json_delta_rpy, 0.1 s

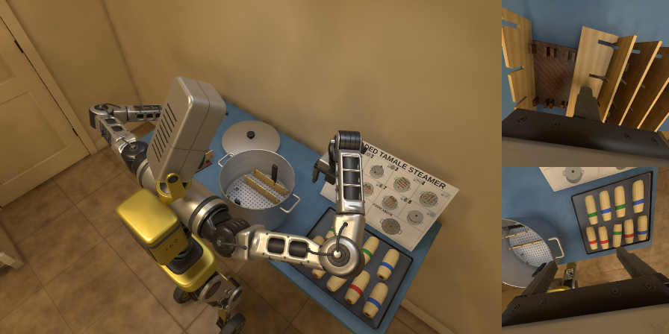R 377 -338 353, 0 0 -100, 0 -100 0, 110. L 341 444 51, 0 0 -100, -21 -98 0, 0. Base. Camera -181 -513 1109, 47 43 -77, 66 -75 -2

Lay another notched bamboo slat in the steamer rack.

{"left": {"position": {"x": 0.0, "y": 0.0, "z": -1.3}}}
